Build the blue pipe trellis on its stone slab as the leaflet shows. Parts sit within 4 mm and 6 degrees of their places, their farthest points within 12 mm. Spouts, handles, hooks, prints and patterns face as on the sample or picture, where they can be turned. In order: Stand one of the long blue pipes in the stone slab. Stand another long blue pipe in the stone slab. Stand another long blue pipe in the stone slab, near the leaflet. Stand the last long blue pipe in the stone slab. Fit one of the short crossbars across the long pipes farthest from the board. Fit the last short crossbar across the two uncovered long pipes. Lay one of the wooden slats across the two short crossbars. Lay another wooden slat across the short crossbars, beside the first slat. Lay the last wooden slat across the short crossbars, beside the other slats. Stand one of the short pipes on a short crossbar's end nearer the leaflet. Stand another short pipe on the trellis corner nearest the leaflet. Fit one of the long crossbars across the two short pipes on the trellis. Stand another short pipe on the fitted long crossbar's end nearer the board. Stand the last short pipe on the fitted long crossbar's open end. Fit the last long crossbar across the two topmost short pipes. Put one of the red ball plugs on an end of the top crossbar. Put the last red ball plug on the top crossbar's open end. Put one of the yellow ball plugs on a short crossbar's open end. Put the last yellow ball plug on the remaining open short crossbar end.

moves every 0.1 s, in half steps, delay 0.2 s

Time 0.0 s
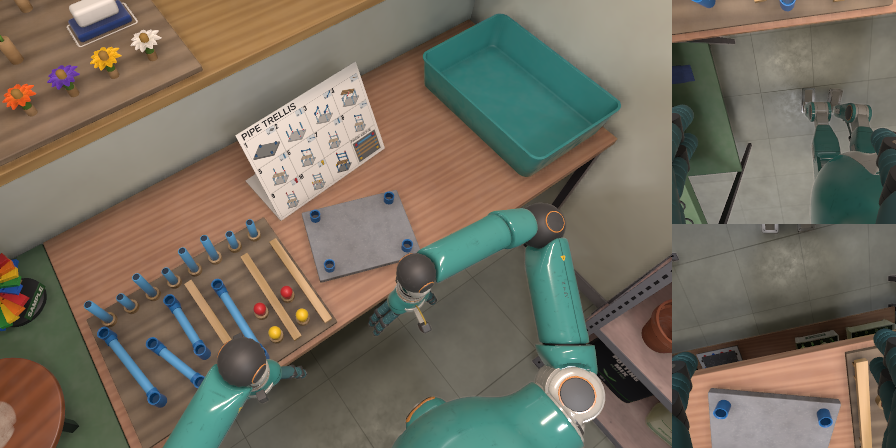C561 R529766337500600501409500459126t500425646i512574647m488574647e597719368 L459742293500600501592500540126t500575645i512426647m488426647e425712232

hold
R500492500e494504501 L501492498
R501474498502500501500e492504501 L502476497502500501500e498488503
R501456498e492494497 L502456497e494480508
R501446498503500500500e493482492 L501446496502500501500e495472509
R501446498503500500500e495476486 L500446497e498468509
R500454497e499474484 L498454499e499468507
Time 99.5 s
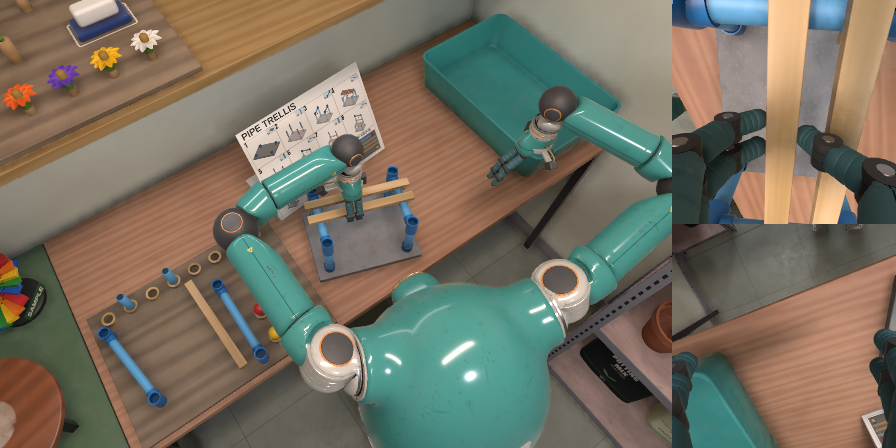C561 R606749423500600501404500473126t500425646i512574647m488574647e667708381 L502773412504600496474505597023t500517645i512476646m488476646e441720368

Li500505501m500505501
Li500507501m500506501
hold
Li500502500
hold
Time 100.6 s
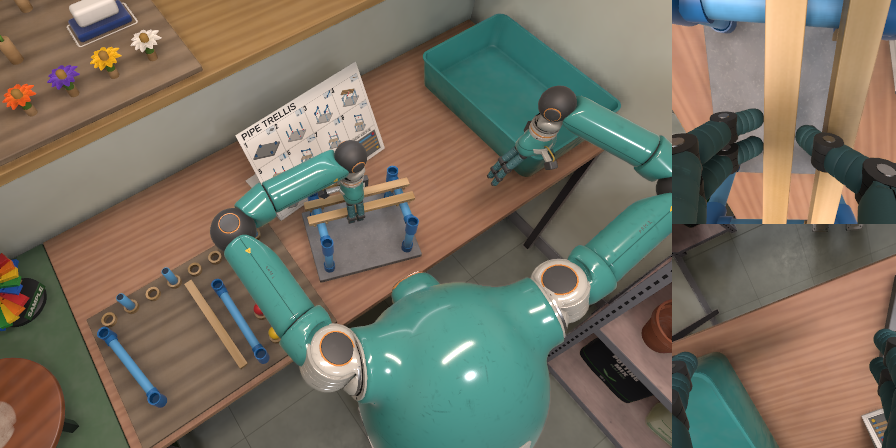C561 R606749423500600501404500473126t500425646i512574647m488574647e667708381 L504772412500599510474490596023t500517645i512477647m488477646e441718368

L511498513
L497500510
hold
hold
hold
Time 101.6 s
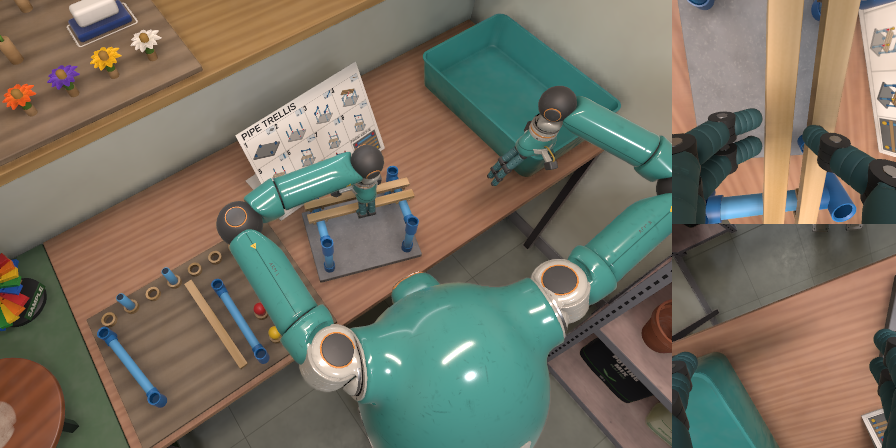C561 R606749423500600501404500473126t500425646i512574647m488574647e667708381 L509766415499599514474486596032t500524646i512475647m488476647e445715370

L457470471492520498500
L434488454497524501500
L417506444497526501500
L412516441497526501500
L413518439497526501500
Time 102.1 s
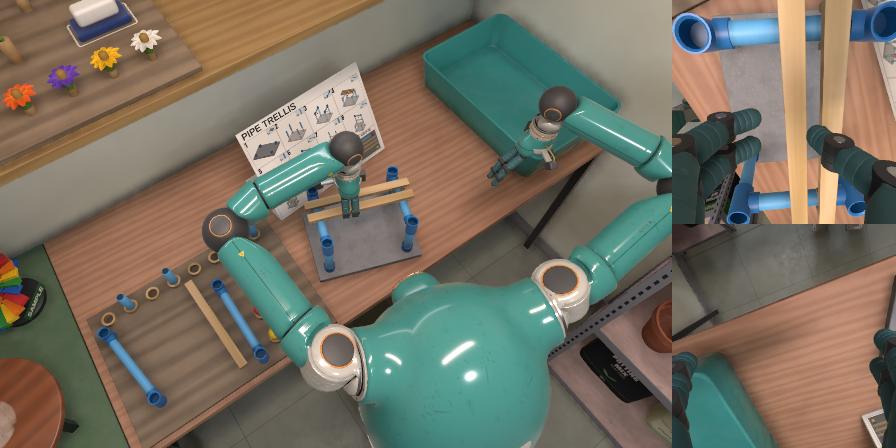C561 R606749423500600501404500473126t500425646i512574647m488574647e667708381 L496760405502600505491495600033t500526646i512475647m488475647e433714360

L413518439497526501500
L414518440497526501500e443498406
L414518440497524501500
L414518440497524501500
L412520441497526501500
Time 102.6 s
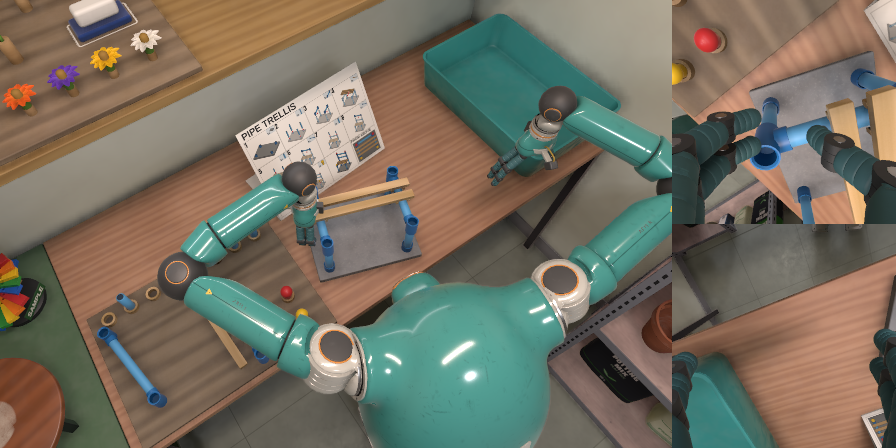C561 R606749423500600501404500473126t500425646i512574647m488574647e667708381 L472765389502600503515496599033t500526646i512475647m488475647e417715336

L412518441499526502500
L414518440500526500500
L414518440497526501500
L413518439497526501500
L412518441499526502500
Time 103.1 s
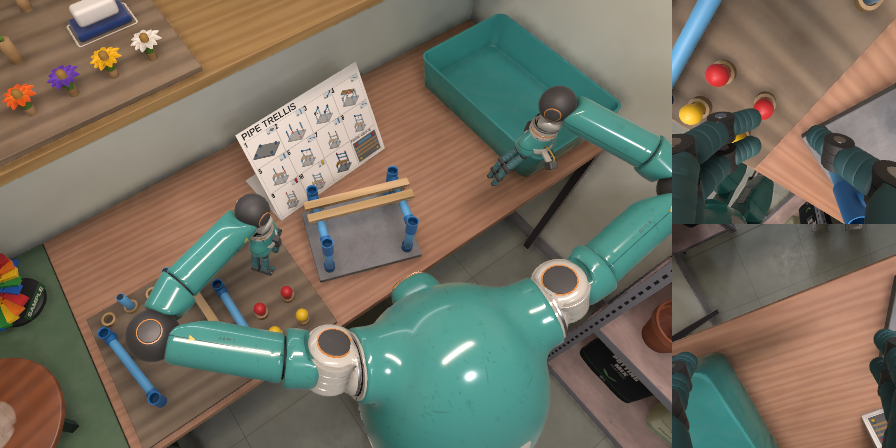C561 R606749423500600501404500473126t500425646i512574647m488574647e667708381 L448771373502600502539497592033t500526646i512475647m488475647e411711306

L412518441499526502500
L414518440499526502500
L413518439499526502500
L414522440499526502500e524478445
L422538447499528502500
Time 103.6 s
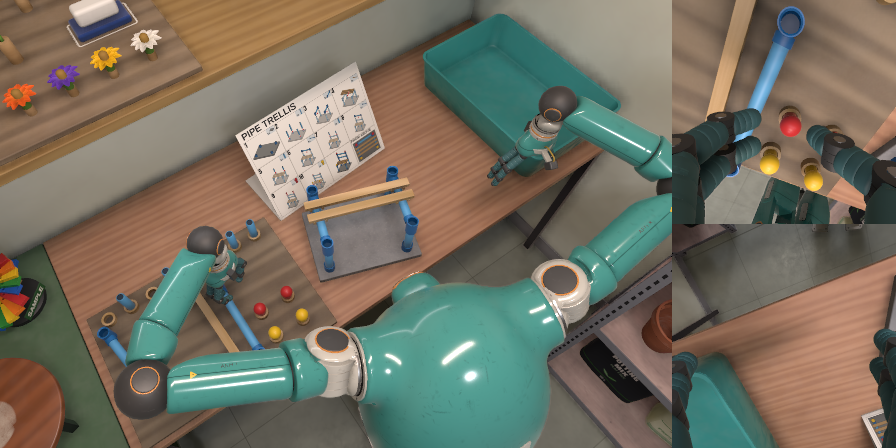C561 R606749423500600501404500473126t500425646i512574647m488574647e667708381 L424776357501600501560499580033t500526646i512475647m488475647e417701283

L433554455499530502500
L458564469499526502500
L482566487499520502500
L496554495499516502500
L498538499499510502500
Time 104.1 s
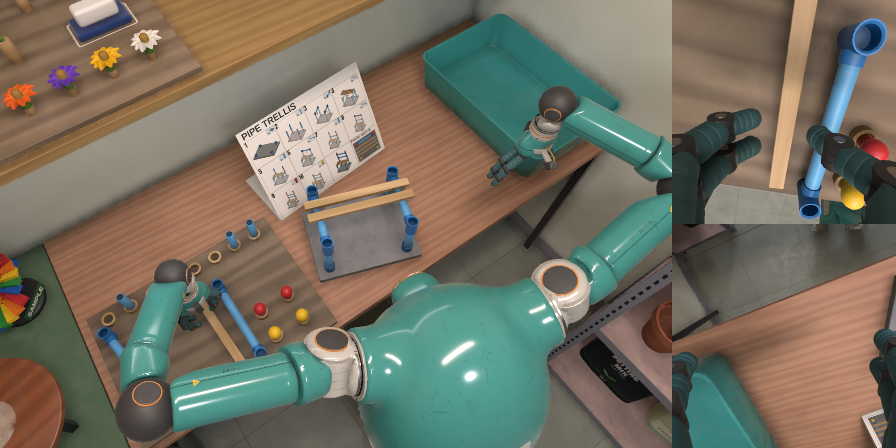C561 R606749423500600501404500473126t500425646i512574647m488574647e667708381 L409790347500600500577500564033t500526646i512475647m488475647e418701280

L500520500
L502506501500502500500
hold
hold
L502518505503500499500
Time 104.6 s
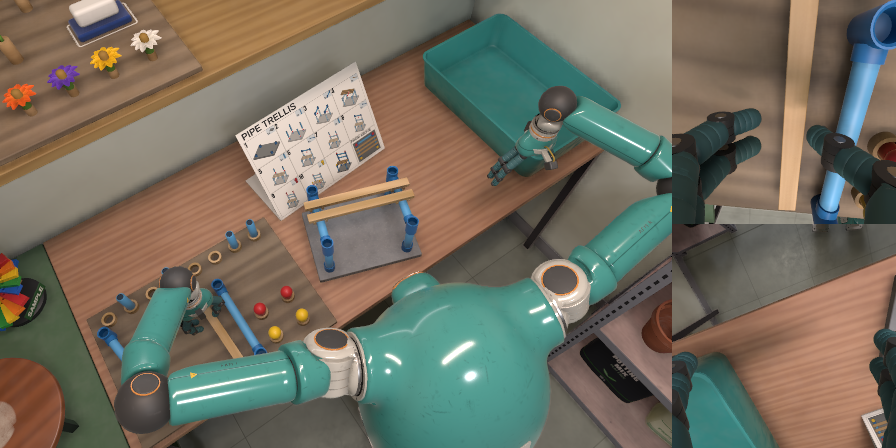C561 R606749423500600501404500473126t500425646i512574647m488574647e667708381 L409795347500600500580500560033t500526646i512475647m488475647e417702281

L503536511
L502546508
L501548503
L500540500
L500528500
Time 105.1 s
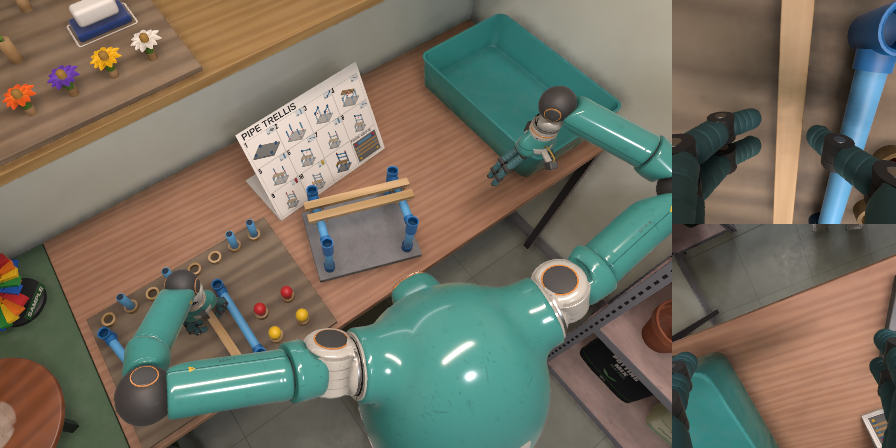C561 R606749423500600501404500473126t500425646i512574647m488574647e667708381 L410804349500600501580499560033t500526646i512475647m488475647e415705286

L500514500
hold
hold
Lt500495500i500505500m500504500
Li500506500m500505500
Lt500494500i500506500m500505500
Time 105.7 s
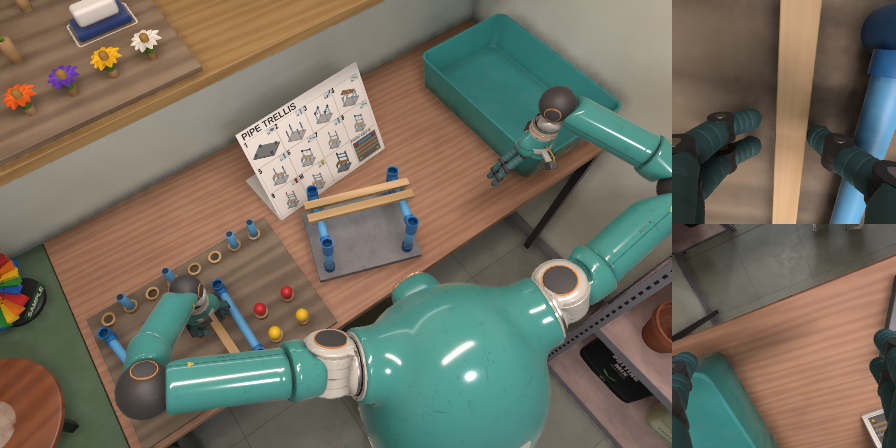C561 R606749423500600501404500473126t500425646i512574647m488574647e667708381 L410808349500600501580499560032t500525646i512476647m488476647e414707287

Lt500494500i500506500m500505500
Lm500505500
Lt500495498i500505498m500503499
Lt500486494i500511495m500509496
Lt500481491i500515494m500513495
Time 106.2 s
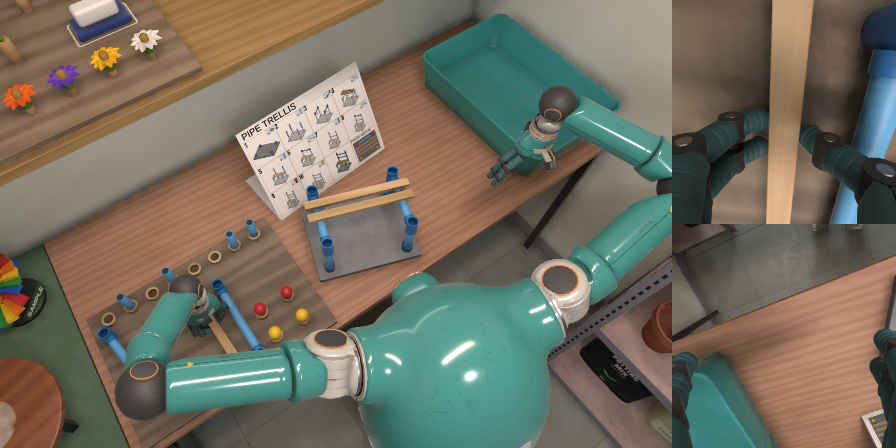C561 R606749423500600501404500473126t500425646i512574647m488574647e667708381 L410808349500600501580499560020t500519646i512482647m488482647e414707287

Lt500484493i500513495m500512496
Lt500483493i500515495m500513496
Lt500482492m500514495
Li500516494
Li500515494
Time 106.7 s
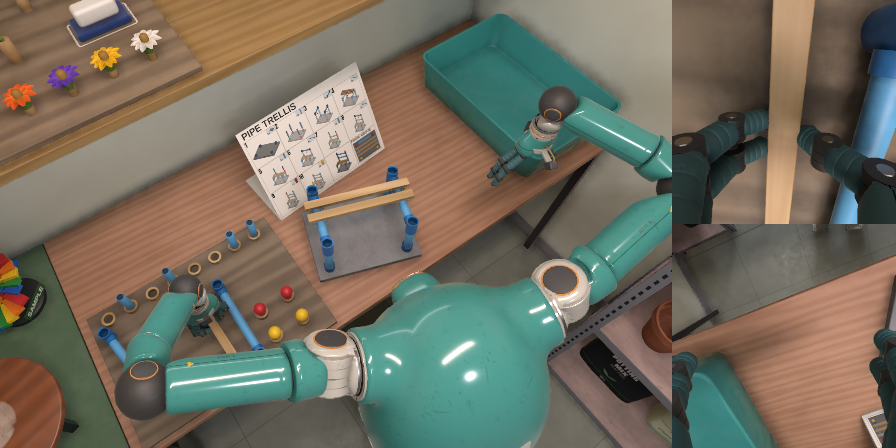C561 R606749423500600501404500473126t500425646i512574647m488574647e667708381 L410808349500600501580499560017t500517645i512483647m488483646e414707287

L500498500m500513495
L500488500t500483493
L500476500
L500464500
L500456500500498500500
L502442501500492500500
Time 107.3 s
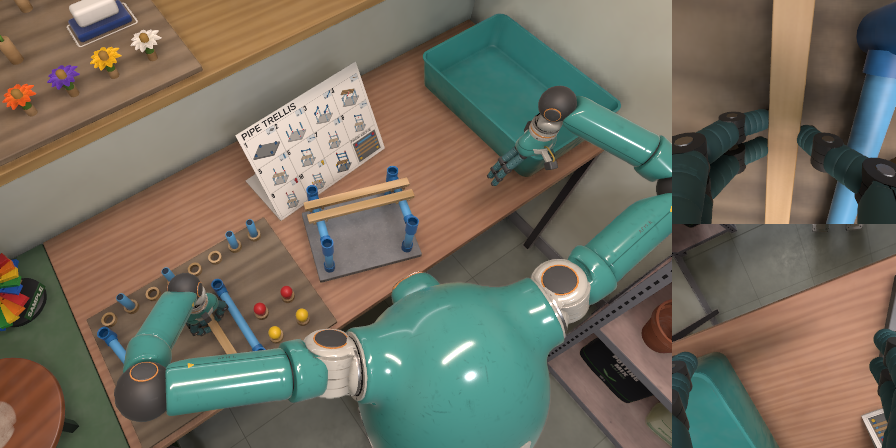C561 R606749423500600501404500473126t500425646i512574647m488574647e667708381 L410805349500600501580499560017t500517645i512483646m488483646e415705285

L502426501500486500500
L508410507500478500500
L520404514498472499500
L550420530498472499500e499502497
L577446543500472500500
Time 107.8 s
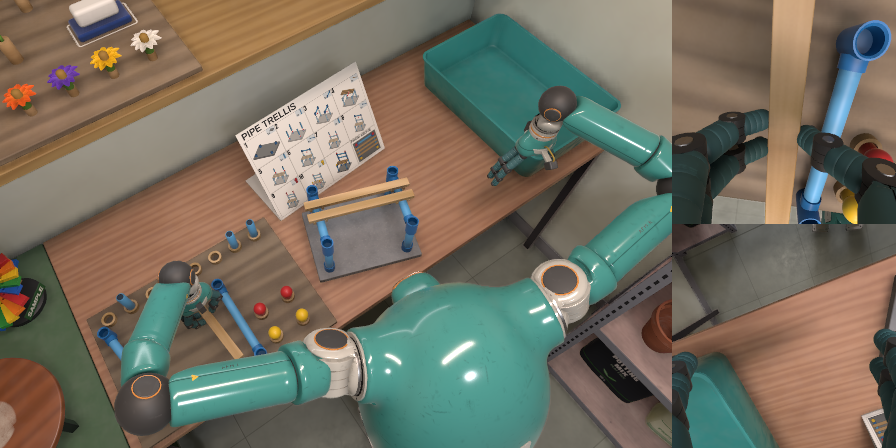C561 R606749423500600501404500473126t500425646i512574647m488574647e667708381 L411785350500600501571499570017t500517645i512483646m488483646e419699279

L591466551500472500500
L594476553500474500500
L596480554500474500500
L597480557500474500500
L595480556500474500500
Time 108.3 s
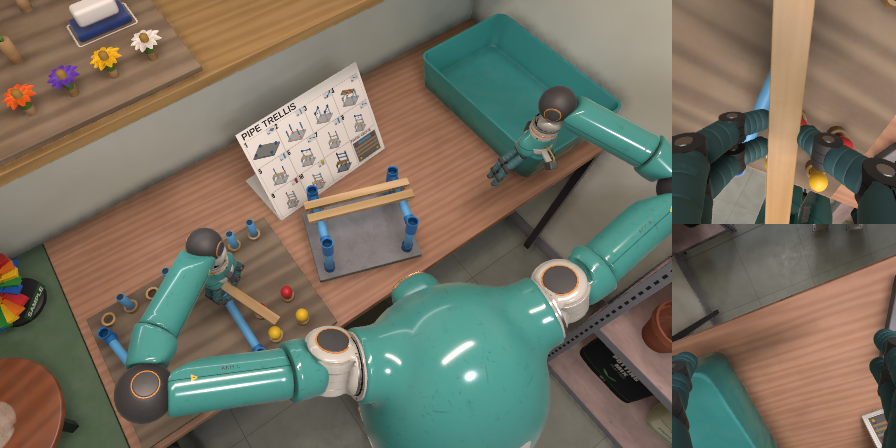C561 R606749423500600501404500473126t500425646i512574647m488574647e667708381 L433773361499600501551500586017t500517645i512483646m488483646e414705291

L596480554501474498500e489528604
L596480554501474498500e504522615
L596480554500474500500e513520620
L596482554498474499500e525516622
L596480554498474499500
